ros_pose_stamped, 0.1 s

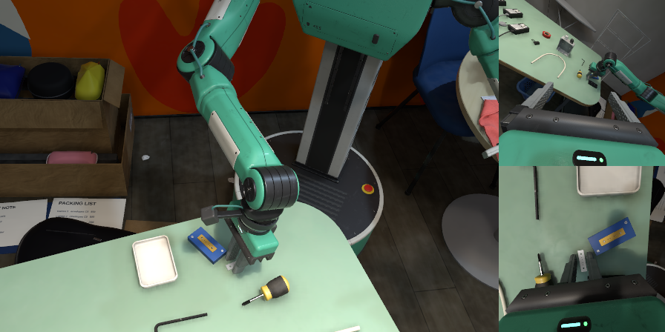R 749 15 14, 20 -14 -97, -61 -79 -1, 20. L 541 393 259, 65 -66 -38, -54 -75 37, 110. Camera 1179 172 828, -61 -22 -76, -43 90 9
right_pose: {position: {x: 0.7487, y: 0.0154, z: 0.0142}, orientation: {x: 0.940, y: -0.319, z: 0.120, w: 0.035}}
right_gripper: {position: 0.0201}
left_pose: {position: {x: 0.5407, y: 0.3929, z: 0.2593}, orientation: {x: 0.815, y: -0.155, z: 0.460, w: 0.317}}
left_gripper: {position: 0.1100}

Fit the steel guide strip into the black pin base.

right_pose: {position: {x: 0.7487, y: 0.0151, z: 0.0112}, orientation: {x: 0.940, y: -0.319, z: 0.119, w: 0.035}}
right_gripper: {position: 0.0002}
left_pose: {position: {x: 0.5411, y: 0.3927, z: 0.2593}, orientation: {x: 0.815, y: -0.155, z: 0.460, w: 0.317}}
